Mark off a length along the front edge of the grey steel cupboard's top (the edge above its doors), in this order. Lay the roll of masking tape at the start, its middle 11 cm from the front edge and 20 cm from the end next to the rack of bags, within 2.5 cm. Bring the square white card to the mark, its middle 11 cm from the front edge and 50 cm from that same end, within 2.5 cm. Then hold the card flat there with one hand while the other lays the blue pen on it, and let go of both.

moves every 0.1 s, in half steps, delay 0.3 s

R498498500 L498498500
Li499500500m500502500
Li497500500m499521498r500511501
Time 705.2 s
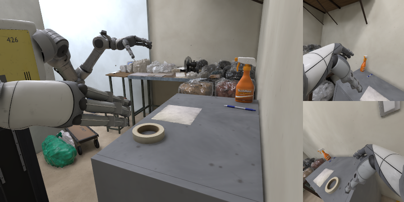C517 R471528335530550581595492470104t509490633i525612635m507613635r489613631e363557289 L486509504567550446426541446104t509510633i525388635m506387635r489387631e374553545

L496498499i494500500m499547484r499545493
Li493500500m500558458r499563468
Lm501541454r500552443
Lm501517468r500523450
hold
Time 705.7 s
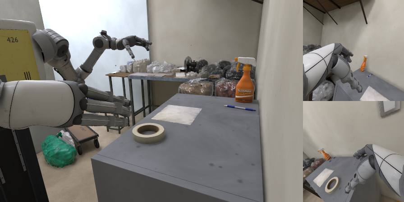C517 R471528335530550581595492470104t509490633i525612635m507613635r489613631e364557289 L486509504567550446426541446088t509510633i520388635m505425626r488419629e375553545

Lm500501494r501500492
Lm500500495
Rt501505501i500504499m500501500
Rt504527505i501516493m500510499r500504499
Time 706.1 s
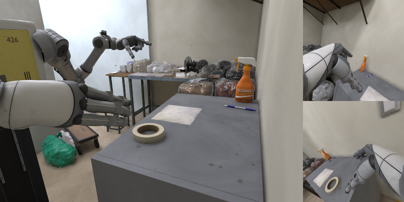C517 R471528335530550581595492470104t509490633i525612635m507613635r489613631e364557289 L486509504567550446426541446073t509510633i517389635m506453585r488456572e374553545

Rt511565500i503531482m499525495r498513496
Rt517592479i504536474m499537487r495532484
Rt517584465i503525479m498539478r494532482
Rt511551469i501511489m499521485r495527479
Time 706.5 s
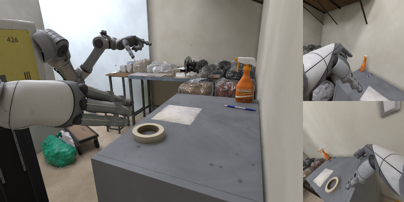C517 R471528335530550581595492470098t511506637i526622631m507619635r489616631e364557289 L486509504567550446426541446073t509510633i517389635m506453580r489457571e374553545

Rt505519485i500505494m499511490
Rt502507492i500504496m500506494
Rt501504495r499502498 Lt500498501i499501500
L508502490500502502500t501494501i499504501
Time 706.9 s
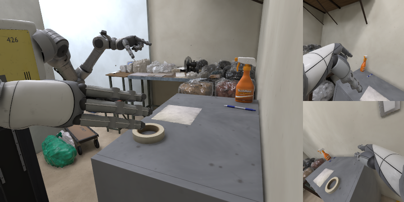C517 R471528335530550581595492470040t529599607i529651610m505660615r482653609e364557288 L486509504567550446426541446073t509510633i517389635m506453580r489457571e374553545

Ri500503496 L523510473503504504500t501491501i499507501
Ri500501498 L541520451505506507500t501490500i500507499
Ri500500499 L556528434508508511500i500505499
L564532422509510515500i500503498
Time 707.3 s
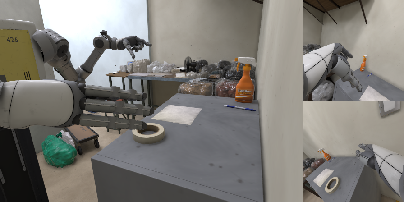C517 R471528335530550581595492470039t530604601i529654606m505666610r481657605e364557289 L487509503567551445426541447069t509508633i516393636m506453580r489457571e375553545

L563534418509510515500t500498499i500504499
R496498499 L559532415509510515500t501494499i500508496
L554532414509510515500t502491496i500510493e613480496
L547532409509510515500t502490493i500505495
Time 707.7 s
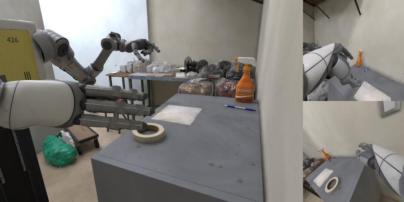C517 R471528335530550581595492470039t530605601i529655604m505666610r481657605e364557289 L499516489558559444419537454054t511498634i516402635m506453580r489457571e392550548

L540534404509510515500t501496496i500503496
L534534402509510515500t501497497i500500499
L525534399509512515500t500493500i501508498m500500498r500500499e605484463
L514534397509512515500t500499498i500500499m501500500r501500500
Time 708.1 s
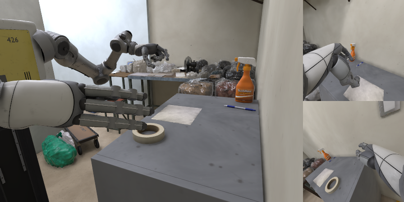C517 R471528335530550581595492470039t530605601i529655604m505666610r481657605e363557288 L510524470548568444413531462038t513487629i516412629m506453580r489457571e415546547

L504536397509512515500t500497500i500503500
L494538397509512515500t500502498i500496500m500500501r500500501e588502440
L484538397509512516500i500498500e582512431
L478540398509514516500t500502499e575516424
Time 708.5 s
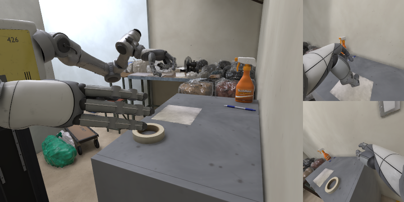C517 R471528335530550581595492470039t530605601i529655604m505666610r481657605e363557288 L515532450536575445407524471033t514483627i517416627m507453580r489457571e436542541

L474540399509514516500e568516421
L474542401509514516500e563520416
L477542403510514518500e558520411
L479546404510514520500e549520409
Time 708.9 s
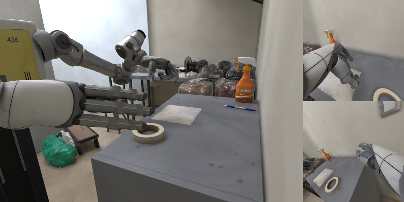C517 R471528335530550581595492470039t530605601i529655604m505666610r481657605e363557288 L512542429523582448403515481035t514485626i516413627m507453580r489457572e453544527

L482550408512516520500e541518410
L485556422509514516500e524522426
L487560445e503530453
L490556471501502504500e488530478
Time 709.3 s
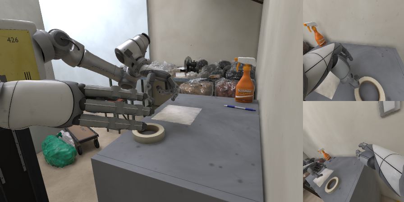C517 R471528335530550581595492470039t530605601i529655604m505666610r481657605e363557288 L507550411509587452401504489035t513485626i516413627m507453580r489457572e464548510

L494546491
L498528500
L498512502
hold
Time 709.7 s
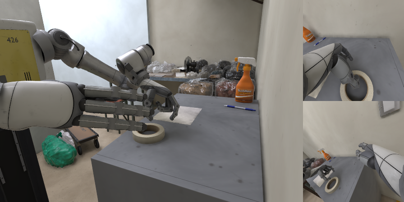C517 R471528335530550581595492470039t530605601i529655604m505666610r481657605e363557288 L505564398498590456400496496035t513485626i516413627m507453580r489457572e466553499

L498498500
hold
hold
hold
L496496503
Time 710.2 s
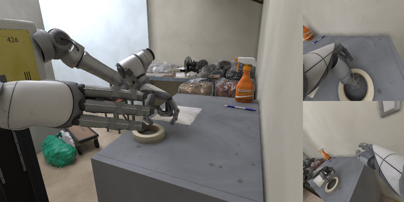C517 R471528335530550581595492470039t530605601i529655604m505666610r481657605e363557288 L505567399499590456400496496035t513485626i516413627m507453580r489457572e465555499

hold
L498496500
hold
L498498500
L497502505t501498498i500502498
L499516515t501495496i500505496
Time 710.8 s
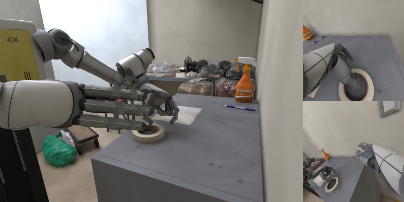C517 R471528335530550581595492470039t530605601i529655604m505666610r481657605e363557288 L504566399499590456400496496035t513485626i516413627m507453580r489457572e465554500

L500530520
L501542516i500504498
L499544506i500504500e477522509
L498536502t500499500i500505500
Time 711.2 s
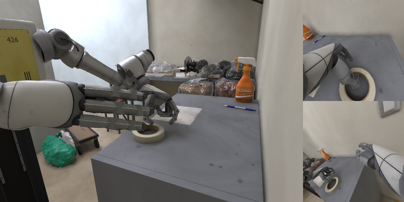C517 R471528335530550581595492470039t530605601i529655604m505666610r481657605e363557288 L505568400499590456400496496030t514481623i516417624m507453580r489457572e464555501

L498524500t500498500i500505500
L498512500t501497500i501505500
Lt501497500i501505500
Lt501496500i501505500
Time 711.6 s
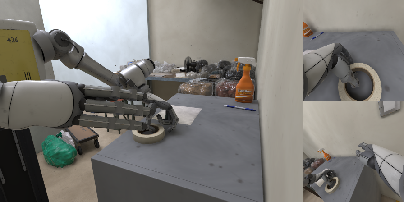C517 R471528335530550581595492470039t530605601i529655604m505666610r481657605e363557288 L505577402498590456400496496026t515480622i517423624m507453580r489457572e459558504

Lt501496500i501505500
Lt501496500i500505500
Lt501495500i500505500
Lt501495500i500505500
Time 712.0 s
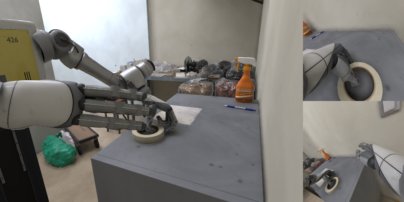C517 R471528335530550581595492470039t530605601i529655604m505666610r481657605e363557288 L505578402499590456400496496018t515476622i518429624m507454579r489457572e459558504

Lt501496500i501505500
Lt501496500i501505500
Lt500501500i501505500
Lt500501500i500505500
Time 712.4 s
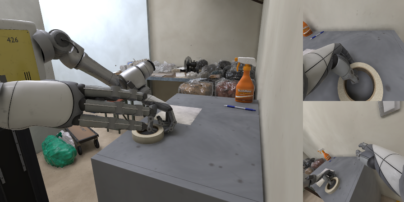C517 R471528335530550581595492470039t530605601i529655604m505666610r481657605e363557288 L505578402499590456400496496010t516470622i518434624m507454579r489457572e459558504

Lt500495499i500504498r500500499
L498498500t501486496i501510494m500499498r500500497
L498488500t502481494i503514491m500500496
R497500507 L498476502t501485496i502511494r500500497
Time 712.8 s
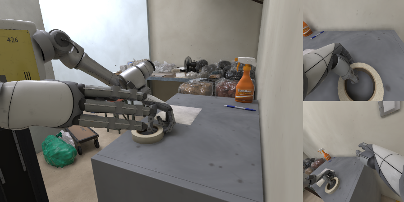C517 R471528335530550581595492470039t530605601i529655604m505666610r481657605e363557288 L505578402499590456400496496008t516470622i519439625m507454580r489457572e459559504

R501506526494496501500 L502454508t501486496i502512494m500500497r500500497
R504516550488494500500 L506438519500498498500t501486496m500500497r500500497e521474502
R507524578482490502500 L517440544500486500500t501488496i502510495m500500497r500500497e513474514
R507530597478488502500 L526456568500476500500t501486496i502512494m500500497r500499497e501478528
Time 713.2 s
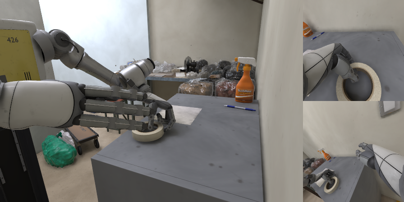C517 R471529336530550581595492470039t530605601i529655604m505666610r481657605e363557288 L505575402499590456400496496004t517467622i519440623m507453576r489457568e459558504

R508532604476488503500 L534476589500468500500t501484495i503514493m500500497r500499497e488482543
R509534606476488503500 L538492601500466500500t501482494i503515491m500500497r500499497e477486549
R508534604476488503500 L541498606500464500500t501481493i503517490m500500497e471486551
R508534604476488503500 L541500606502464500500t502481493m500499498r500499498e473484548
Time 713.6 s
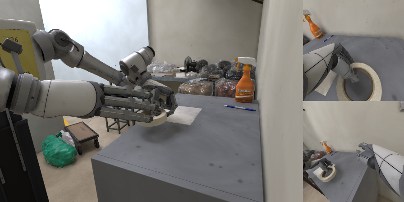C517 R473535352523561576597490478039t530605601i529655604m505666610r481657605e370556290 L509564412504590456401497484004t517467622i519440623m507453572r489456564e462553508

R508534604476488503500 L541498604502464500500t502481493m500499498e476484543
R508534602476488503500 L542498602500464500500t502481493m500499499r500498499e477486539
R508534602476488503500 L542500602500464500500t502481493m500499499e478486533
R508534602476486503500 L541498602502464500500t502481493e480486531
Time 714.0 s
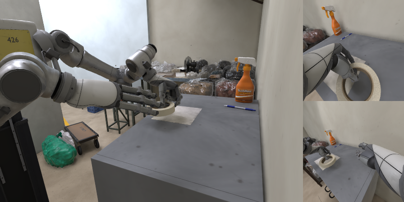C517 R475543374515574566599490489039t530604601i529655604m505666610r481657605e382555296 L519564434515590458408497460004t517466622i520440623m507452569r489455561e456549519

R506534605476486503500 L541498602502464500500t502481493e483488526
R506534603476488503500 L540498600502466500500t502481493e487482527
R508534602476488501500 L540498600502466500500t502481493e494460534
R508534604478488500500e570462568 L540498600500464500500t502481493e498458529
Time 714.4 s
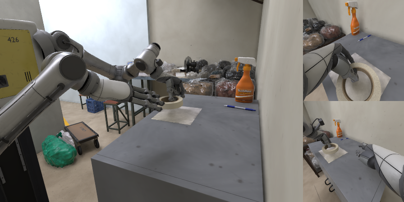C517 R477550392508583555600491498039t530604601i529655604m505666610r481657605e398553306 L527564453524590463420496441005t517466622i520440623m507451568r489453560e450546527

R506534605478488502500e581430557 L539502596500462498500t502481493e503458524
R506534603476488503500e587404558 L534508589502464500500t502481493e503464518
R508536600476486503500e578412576 L526522570502474500500t502481493
R507538597476486503500e557446593 L518536549500484500500t502481493
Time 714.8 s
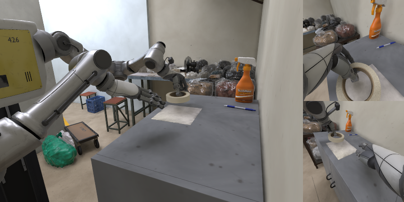C517 R479559416502592539599494510039t530604601i529655604m505666610r481657605e412548320 L538565477533590470439496421005t517466622i520440623m507451568r489453560e448540534

R505542578482490502500 L509544527t502481493
R503542555490496500500 L502540510t502481493
R499540527498498498500 L498528500t502481493
R498532509 L495516497t502481493
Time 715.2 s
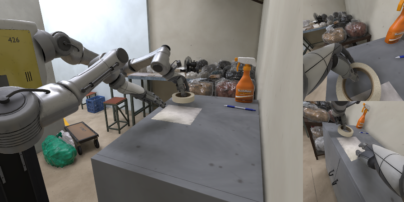C517 R481568436496598521598500520039t530604601i529655604m505666610r481657605e428532335 L544571491537590476454496412005t517466622i520440623m507451568r489453560e447536537

R498518500 L495506497t502481493
R498506498 Lt502481493
Lt502481493
Lt502481493
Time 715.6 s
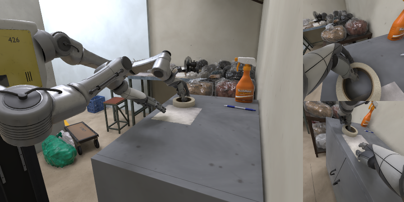C517 R481576442496598519598500522039t530604601i529655604m505666610r481657605e429533343 L544577491538590477454497411005t517466622i520440623m507451568r489453560e446539536

Lt502481493
Lt502481493
R496496499 Lt502481493
R495494497 L497496496t502481493
Lt502481493
Lt502481493
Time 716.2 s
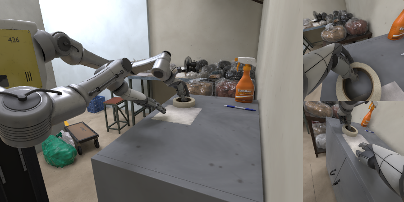C517 R481576442496598519598500522039t530604601i529655604m505666610r481657605e429534343 L544577491538590477454496411005t517466622i520440623m507451568r489453560e446539536

hold
R496498501
R496508501
R496524499
R498534498498500500500e491522508
